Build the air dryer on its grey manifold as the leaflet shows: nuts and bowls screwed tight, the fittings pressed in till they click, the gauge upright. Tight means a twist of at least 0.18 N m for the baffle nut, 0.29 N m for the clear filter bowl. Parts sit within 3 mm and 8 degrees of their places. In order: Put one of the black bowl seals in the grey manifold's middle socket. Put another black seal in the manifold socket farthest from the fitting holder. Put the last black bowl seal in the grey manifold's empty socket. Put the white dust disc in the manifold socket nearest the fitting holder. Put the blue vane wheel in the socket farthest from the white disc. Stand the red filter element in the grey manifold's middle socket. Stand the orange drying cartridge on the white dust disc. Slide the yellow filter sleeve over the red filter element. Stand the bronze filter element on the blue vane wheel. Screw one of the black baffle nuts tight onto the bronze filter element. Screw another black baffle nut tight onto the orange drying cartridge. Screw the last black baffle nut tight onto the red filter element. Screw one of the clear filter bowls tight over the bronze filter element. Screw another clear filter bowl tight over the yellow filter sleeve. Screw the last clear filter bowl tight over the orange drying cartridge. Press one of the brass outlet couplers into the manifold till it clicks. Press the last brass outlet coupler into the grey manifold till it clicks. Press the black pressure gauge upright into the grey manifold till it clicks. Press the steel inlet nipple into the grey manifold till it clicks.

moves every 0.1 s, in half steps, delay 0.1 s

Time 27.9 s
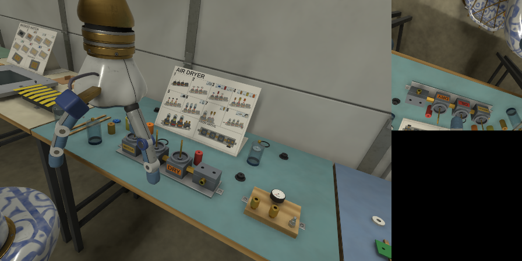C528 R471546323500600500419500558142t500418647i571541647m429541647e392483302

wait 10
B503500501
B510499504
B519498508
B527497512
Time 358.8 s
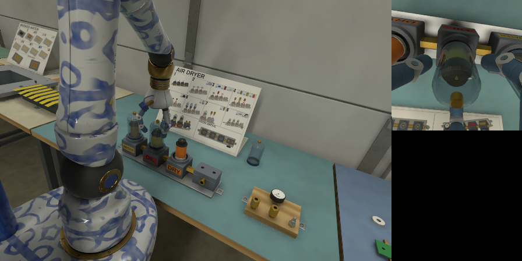C528 R475586414500600500428500569062t500461646i534519647m466519646e458482345

R500500500501396498500
R500500500501394498500
R500500500500394500500
R500500500500394500500
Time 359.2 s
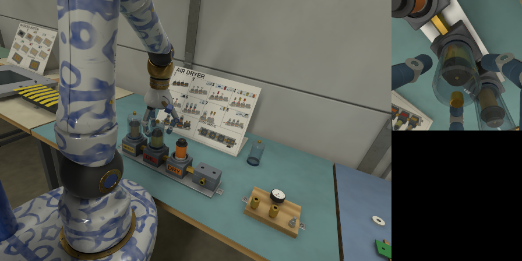C528 R475586414500600500400500494062t500461646i534519647m466519646e458482345

R500500500500396500500
R500498500500396500500
R500498500500402500500
R501500498500440500500
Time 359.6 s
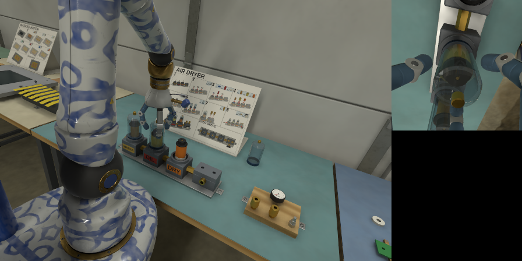C528 R475586414500600500435500424062t500461646i534519647m466519646e458482345

hold
R500500500502498501500
hold
hold
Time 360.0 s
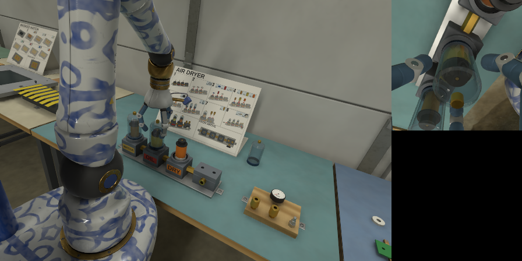C528 R475586414500600500449500414062t500461646i534519647m466519646e458482345

Rt500502500i497499500m502499500
Rt500504500i495498500m504498500
Rt500504500
Rt500504500i496497500m504498500
Rt500504500i496497500m504498500
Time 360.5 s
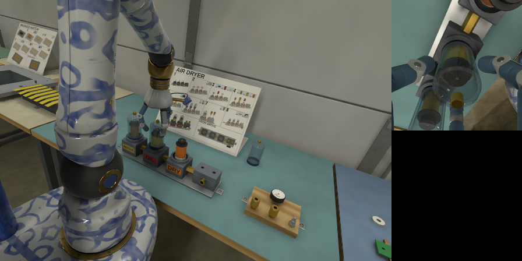C528 R475586414500600500449500414054t500465646i530518647m469517646e458482345

Rt500504500i496497500m504498500
Rt500504500i499499500m504498500
Rt500504500i500500499m501500500
Rt500503499i494497498m505497499
Rt500510497i483491494m514492495
Rt500517493i475486489m523487489
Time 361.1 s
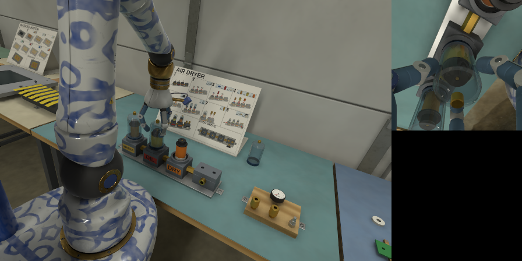C528 R475586414500600500449500414047t500469646i528516646m473516647e458482345

Rt500519493i474485488m524486488
R500498500500506500500
R500498500500544500500t500518493
R500498500500586500500m523487489
R500498500500602500500
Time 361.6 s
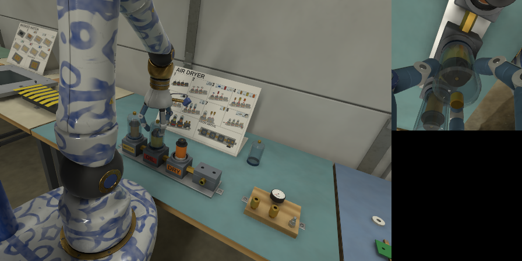C528 R475586414500600500437500423044t500470646i527515646m474515646e458482345

R499498502500606500500
R501498502500608500500
R502498501500606500500
R500498500500604500500
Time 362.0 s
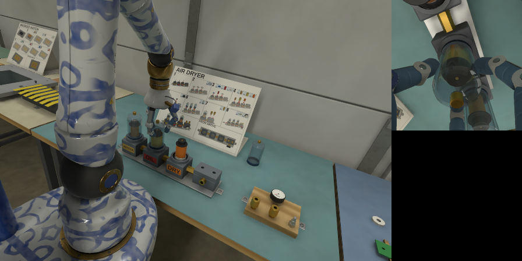C528 R475586414500600500400500493044t500470646i527515646m475515646e458482345

R500498500500608500500
R500498500500608500500
R502498501500606500500
R502498501500606500500
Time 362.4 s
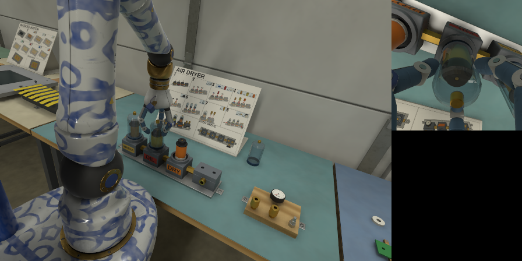C528 R475586414501600500426500567044t500470646i527515646m475515646e458482345

R500498500500606500500
R500498500500606500500
R500498500500606500500
R500498500500606500500
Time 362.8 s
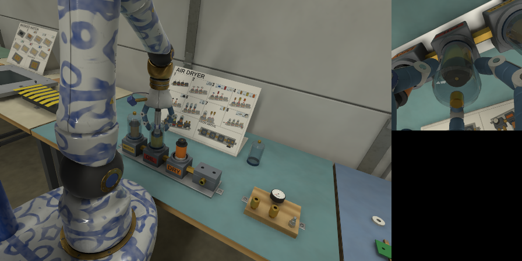C528 R475586414501600500498500600044t500470646i527515646m475515646e458482345

R502498501500606500500
R502498501500606500500
R500498500500606500500
R500498500500606500500
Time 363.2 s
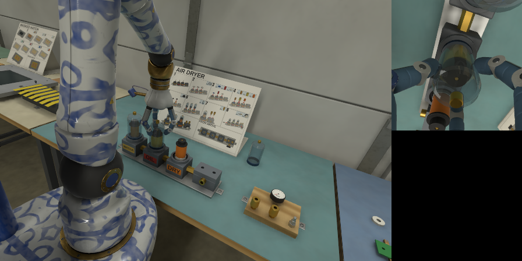C528 R475586414500600499572500569044t500470646i527515646m474515646e458482346

R500498500501606498500
R500498500501604498500
R500498500500606500500
R501498502500606500500
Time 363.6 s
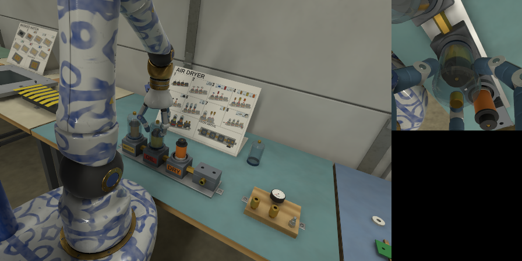C528 R475586413500600500600500495044t500470646i527515646m474515646e458482345

R501498502500606500500
R500498500500606500500
R500498500500606500500
R500498500500604500500
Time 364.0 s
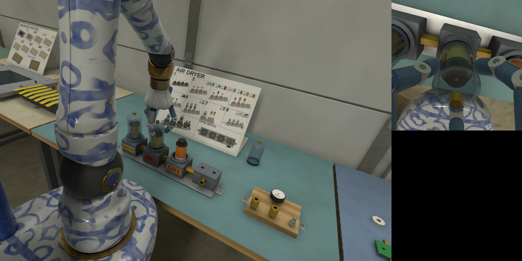C528 R475586413500600500564500423044t500470646i526515646m474515646e458482345

R500498500500598500500
R500498500500562500500
R502498501500520500500
hold
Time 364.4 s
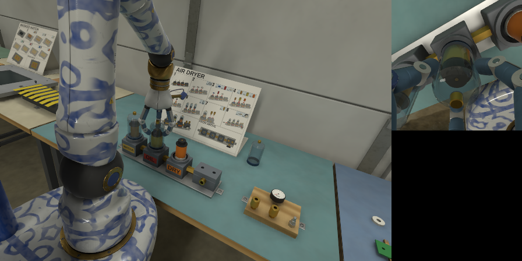C528 R475586413500600500504500400044t500470646i526515646m474515646e458482345

hold
Rt500514495i482489492m518490492
Rt500505499i493496498m506496498
Rt500499500i501500500m499500500
R500498500t500499500i501501500m499500500
Rt500498500i501501500m499501500
Rt500498500i501501500m499501500
Rt500494500i505503500m495503500
Rt500494500i506503500m495503500
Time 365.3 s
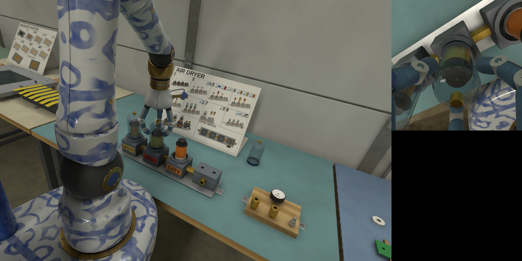C528 R475586414500600500502500400050t500467646i529517647m471516647e458482345

Ri505502500
Ri502501500
R500500500500492500500
R500500500500454500500
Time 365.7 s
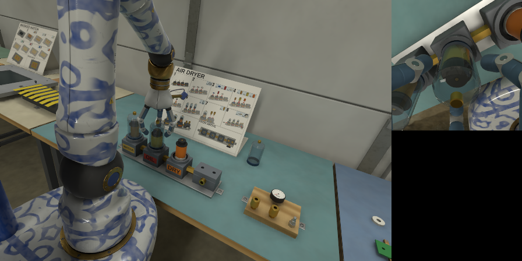C528 R475586414500600500502500400061t500461646i534519647m467519647e458482345

R500500500500414500500
R500500500500398500500
R500500500500396500500
R500500500500394500500
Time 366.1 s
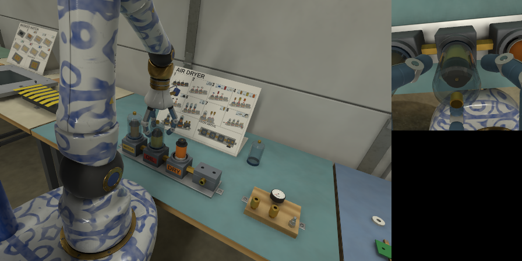C528 R475586414500600500554500416062t500461646i534519647m466519647e458482345

R502498501500394500500
R502498501500394500500
R500500500500394500500
R500500500500394500500
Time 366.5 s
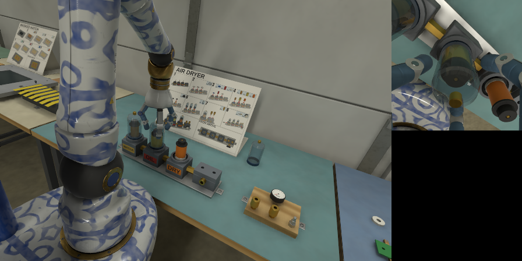C528 R475586414500600500598500482062t500461646i534519647m466519647e458482346

R500500500500394500500
R500500500500394500500
R500500500499394502500
R500500500499394502500
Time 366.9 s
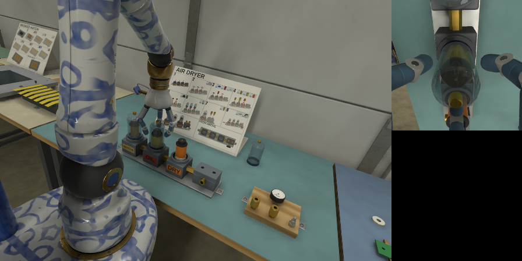C528 R475586414501600500580500559062t500461646i534519647m466519647e458482345

R502500501500396500500
R500498500500394500500
R500498500500394500500
R500500500500394500500
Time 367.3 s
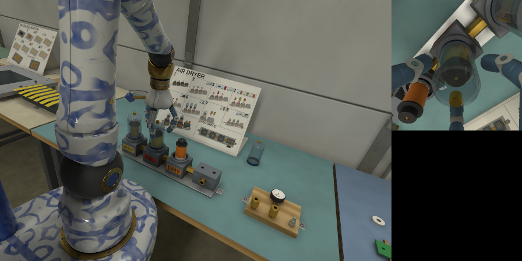C528 R475586414500600500512500599062t500461646i534519647m466519647e458482346

R500500500500394500500
R500500500500394500500
R500500500500394500500
R500500500500394500500
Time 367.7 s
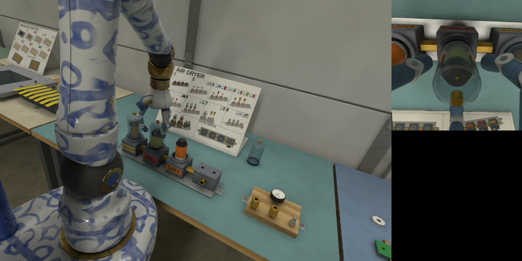C528 R475586414500600500436500577062t500461646i534519647m466519647e458482345

R500500500500394500500
R501500498500394500500
R501498498500396500500
R500498500502394501500
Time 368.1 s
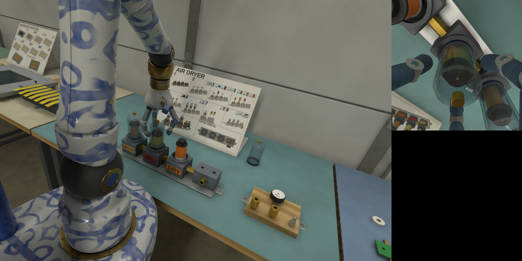C528 R475586414500600500400500505062t500461646i534519647m466519647e458482346

R500500500502394501500
R500500500500394500500
R500500500500402500500
R500500500500438500500
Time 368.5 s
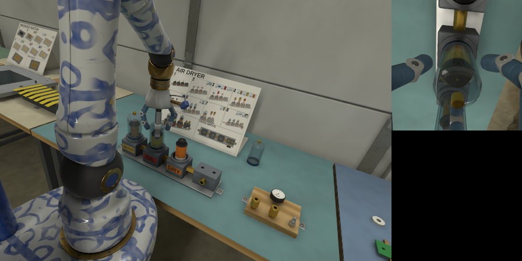C528 R475586414500600500428500431062t500461646i534519647m466519647e458482345

hold
hold
hold
Rt500505500i495497500m504498500
hold
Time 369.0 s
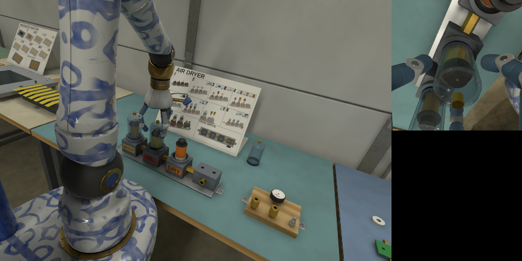C528 R475586414500600500449500414062t500461646i534519647m466519647e458482346

Rt500505500m504498500
Rt500505500i495497500m504498500
Rt500505500i495497500m504498500
Rt500505500i495497500m504498500
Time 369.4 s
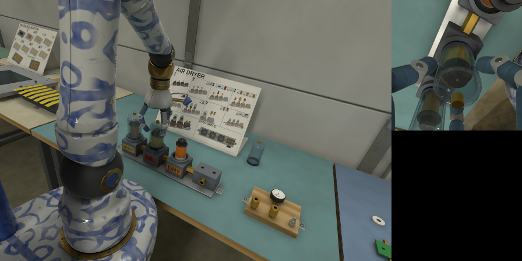C528 R475586414500600500449500414051t500467646i529516647m471517647e458482346

Rt500501500i498499499m501499500
Rt500509497i487493495m512493496
Rt500518493i477486488m523487489
Rt500524489i469482482m530483483
R500498500500524500500i470483483m529483484
R500498500500566500500i471483484
